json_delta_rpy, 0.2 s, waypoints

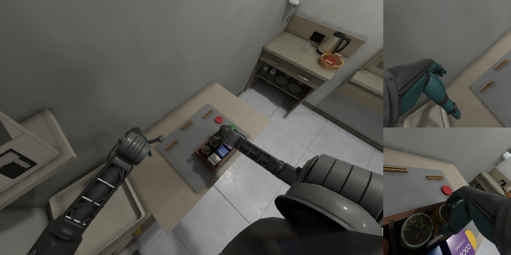R 349 -456 91, 1 2 -100, 62 -79 -1, 55, tips 15 11 125, 24 82 125, 6 81 125, -10 43 56. L 517 -50 357, 0 0 -100, -98 18 0, 96, tips 15 12 123, 21 -106 124, 4 -106 125, -13 -107 122. Base. Camera 207 -45 927, 34 -33 -88, -69 -72 0

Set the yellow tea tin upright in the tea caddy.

{"right": {"position": {"x": 0.1, "y": -1.4, "z": 15.3}, "grip": 0.75, "thumb": {"thumb_x": 0.0, "thumb_y": -8.7, "thumb_z": 0.0}, "index": {"index_x": 0.0, "index_y": 8.7, "index_z": 0.0}, "middle": {"middle_x": 0.0, "middle_y": 9.3, "middle_z": 0.0}, "ring": {"ring_x": 0.0, "ring_y": -1.0, "ring_z": 3.5}}, "left": {"position": {"x": -0.1, "y": 0.1, "z": 0.3}}, "base": {"forward": -0.2, "left": 0.0, "turn_left": 0.0}}
